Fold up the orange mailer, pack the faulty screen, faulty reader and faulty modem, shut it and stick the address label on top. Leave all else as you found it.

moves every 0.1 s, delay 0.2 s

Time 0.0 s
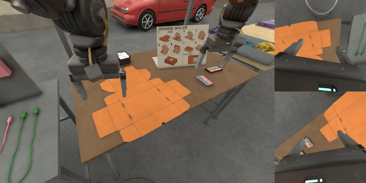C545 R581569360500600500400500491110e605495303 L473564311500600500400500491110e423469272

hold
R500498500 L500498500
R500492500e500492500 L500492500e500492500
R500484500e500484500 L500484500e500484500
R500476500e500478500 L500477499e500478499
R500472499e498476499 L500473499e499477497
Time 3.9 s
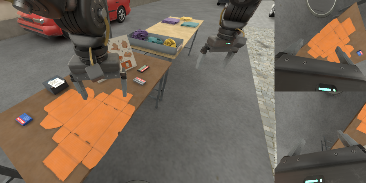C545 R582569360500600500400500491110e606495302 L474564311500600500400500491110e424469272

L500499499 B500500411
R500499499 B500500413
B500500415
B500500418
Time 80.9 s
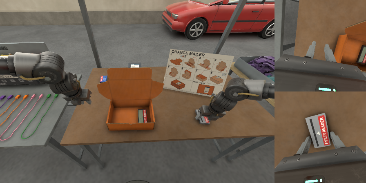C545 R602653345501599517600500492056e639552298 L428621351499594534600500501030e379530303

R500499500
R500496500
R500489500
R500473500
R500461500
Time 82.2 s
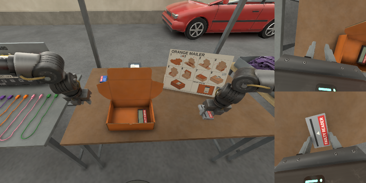C545 R601637344501599517600500492056e641545294 L428621351499594534600501501030e379530303

R449473499500498500500e474479529
R437489499e463483540
R434495500500498500500e455487543
R434498499e451490542
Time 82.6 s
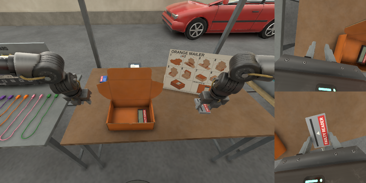C545 R584624345501598517600500493056e632537304 L428621351499594534600501501030e379530303

R436498498500498500500e448491539
R435498498e445491536
R434498498500498501500e438485531
R434498499500498501500e435484526
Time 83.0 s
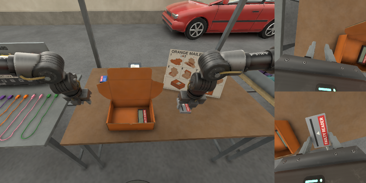C545 R557624344501598517600499496056e610533321 L428621351499594534600501501030e379530303

R434498499500498500500e435489522
R434498499500498500500e435496518
R436498499e437499513
R435498499e437500509
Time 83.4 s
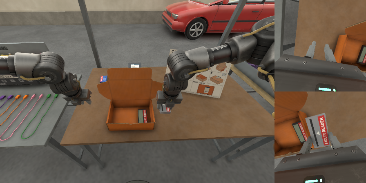C545 R533623344501599517600499498056e590528329 L428621351499594534600500501030e379529303

R435498499500498501500e438501504
R434498499
R438502499501498500500
R452516499
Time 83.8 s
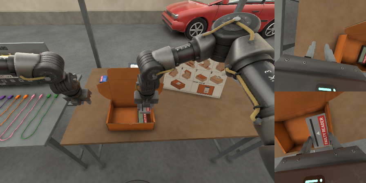C545 R506623344500599517600500500056e564528333 L428621351499594534600501501030e379529303

R471532499
R489543500500500501500
R498547501
R502545501
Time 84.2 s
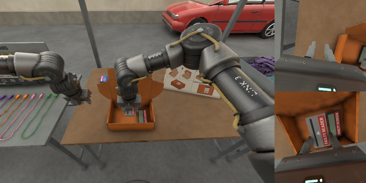C545 R489633343500599517600499501056e543538332 L428621351499594534600500501030e380529303

R501538500
R500528499
R501519499500500500510
R501510500500500500508
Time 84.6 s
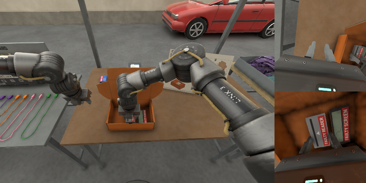C545 R489649343500599517600500501056e541550333 L428621351499594534600500501030e379529303

hold
hold
hold
hold
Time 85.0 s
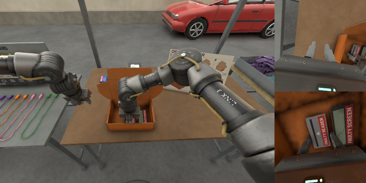C545 R489652343500599517600500501064e541552333 L428621351499594534600500501030e379529303

hold
hold
R501499499
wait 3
R500476500 L481500512496495499500
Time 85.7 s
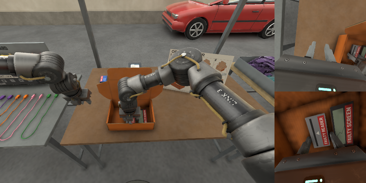C545 R489652343500599517600500501064e541552333 L428621351499594534600500501030e379530303

R500452500 L461500525493490499500
R501438501 L449500532492487499500
R505441499e512451494 L449500531492487499500
R524456496500500500500e524455494 L451500531492487499500
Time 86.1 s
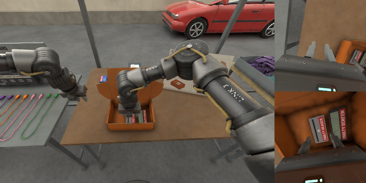C545 R489636343500599517600500501064e544541333 L415621360497596526599500512030e377531302

R544474492e540468497 L455499529493488499500
R557487490e551481500 L472498519496492500500
R561494489 L490499508
R561496489
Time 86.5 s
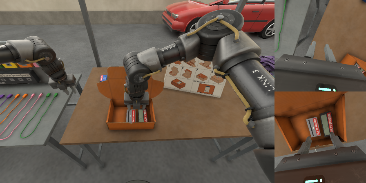C545 R501622341500598518600500501064e553527332 L399619370496599517596500527030e380532304

R561496488
R560496489
R560497489 L500500500
R561496489e560496480
